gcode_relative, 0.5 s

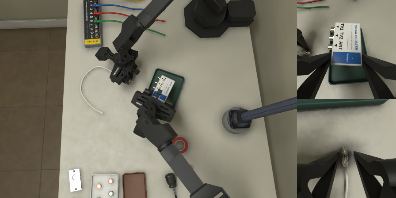R 415 -185 15, -5 24 -97, 47 86 19, 29. L 297 -90 83, -26 -55 -79, -87 49 -5, 54. Camera 349 145 955, -1 -25 -97, -100 4 0

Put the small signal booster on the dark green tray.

T1 G91 G1 X1.5 Y2.5 Z55.9 A-1.3 B0.9 C0.5 S29.5
T2 G91 G1 X-0.3 Y2.5 Z-25.1 A1.0 B0.2 C-1.2 S44.3
